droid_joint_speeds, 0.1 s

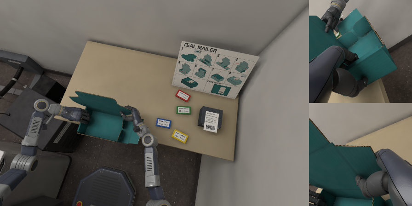R joints 52 56 -83 69 126 -33 1, 620 -116 976, 3 94 -34, 100 -3 0, 0, tips 17 48 119, 21 60 124, 3 59 124, -12 58 123, -27 58 109. L joints 18 41 -19 60 66 -95 -81, 539 106 885, 1 -28 -96, -4 96 -28, 10, tips 18 -38 122, 24 -62 125, 4 -65 123, -12 -66 120, -26 -66 109. Torso joints 602. Base. Camera 421 -349 1883, 31 7 -95, 23 -97 0

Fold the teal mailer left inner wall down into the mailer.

[-0.01, 0.00, 0.00, -0.01, 0.00, 0.00, 0.00, 1.00, 0.000, 0.000, 0.000, 0.000, 0.000, 0.000, -0.005, 0.009, 0.013, 0.000, 0.000, 0.000, 0.000, 0.000, 0.000, 0.01, -0.01, 0.01, 0.02, 0.01, 0.01, 0.00, 0.99, 0.000, 0.000, 0.000, 0.000, 0.000, 0.000, 0.000, 0.000, 0.000, 0.000, 0.000, 0.000, 0.000, 0.000, 0.000, 0.000, 0.000, 0.000, 0.00]
